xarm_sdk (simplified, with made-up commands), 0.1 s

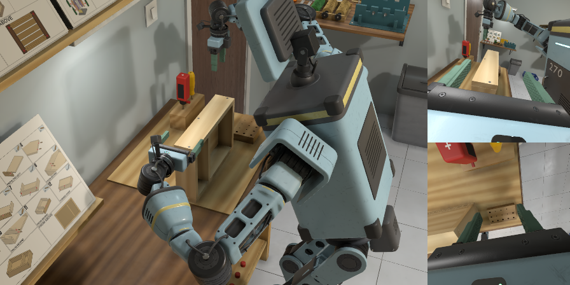R 507 -386 283, 1 0 -100, -1 -100 0, 70. L 407 159 307, -1 -100 0, -100 1 0, 105. Base. Camera -193 1407 1281, 30 -76 -58, -93 -37 0
right.set_servo_cartesian([507.3, -386.1, 282.7, 179.8, -0.5, -0.6])
right.set_gripper_position(540)
left.set_servo_cartesian([406.9, 159.1, 306.7, -2.9, -89.8, 92.4])
left.set_gripper_position(810)
base.move(0.0, 0.0, 0.0)

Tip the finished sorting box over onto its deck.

right.set_servo_cartesian([460.0, -407.0, 289.7, 180.0, 0.0, -0.6])
left.set_servo_cartesian([406.7, 159.1, 306.7, -4.9, -89.8, 94.4])
base.move(-0.1, 0.0, 0.0)
